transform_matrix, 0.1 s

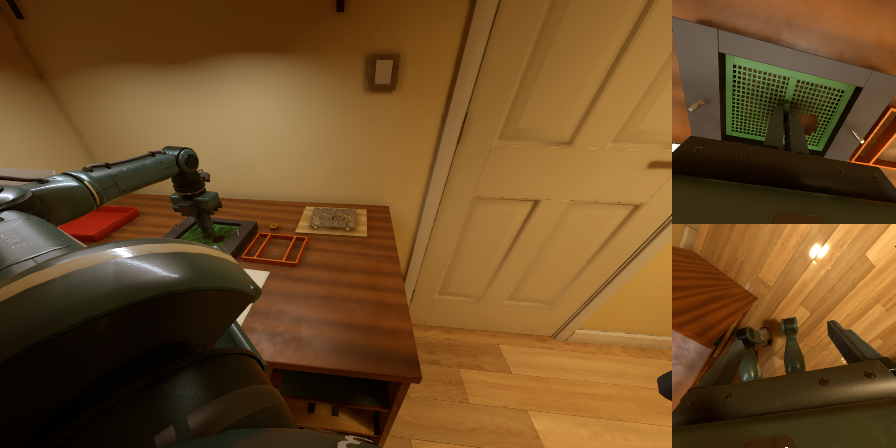R 384 -162 167, 0 0 -100, 0 -100 0, 110. L 202 696 32, 0 0 -100, 59 -81 0, 5. Base. Head 45 34. Camera 92 63 414, 59 58 -56, 71 -71 0
right matrix: 1.000 -0.002 0.000 0.384 -0.002 -1.000 0.001 -0.162 0.000 -0.001 -1.000 0.167; gripper: 0.110
left matrix: 0.807 0.590 0.000 0.202 0.590 -0.807 -0.001 0.696 -0.001 0.000 -1.000 0.032; gripper: 0.005
base: 0.000 0.000 0.000
head: 0.784 0.595

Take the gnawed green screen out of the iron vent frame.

right matrix: 1.000 -0.002 0.001 0.384 -0.002 -1.000 0.001 -0.163 0.001 -0.001 -1.000 0.167
left matrix: 0.807 0.590 0.000 0.202 0.590 -0.807 -0.001 0.696 -0.001 0.000 -1.000 0.055; gripper: 0.000
